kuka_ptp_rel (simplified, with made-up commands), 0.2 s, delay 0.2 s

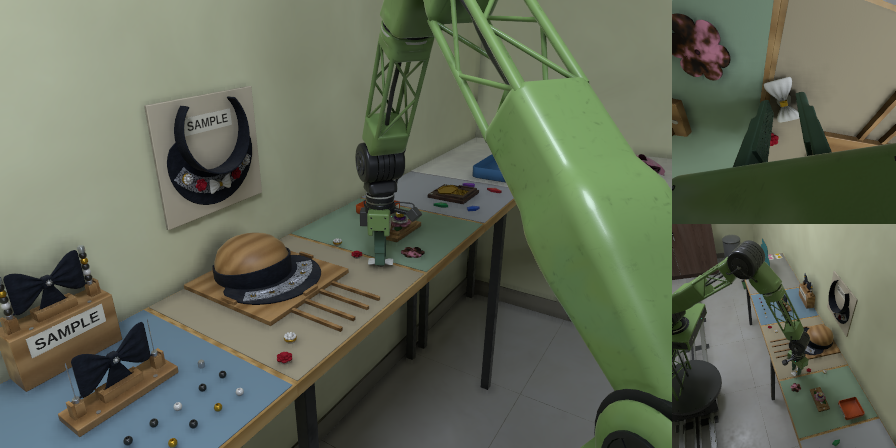R joints 17 46 106 0 28 115, 813 -225 12, 0 0 -100, -75 66 0, 31. Torso joints 616. Base. Camera -49 427 558, 78 -49 -38, -54 -84 -4

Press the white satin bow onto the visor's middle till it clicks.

; hold
